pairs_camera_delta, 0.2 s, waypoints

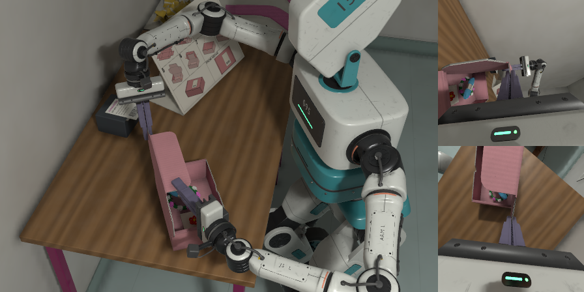R -206 -33 1553, 8 86 51, -96 20 -18, 2. L -104 98 1347, -58 -57 58, -1 -71 -71, 2. Base. Camera 1247, 0 -71 -70

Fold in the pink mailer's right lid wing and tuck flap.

R: position x=+0 y=+1 z=+0 rotation rx=-0.1 ry=+0.4 rz=-0.4 grip=-1 | L: position x=-3 y=+10 z=+9 rotation rx=-6.0 ry=-15.1 rz=+15.3 grip=-2 | base forward=+0 left=+0 turn_left=+0.0
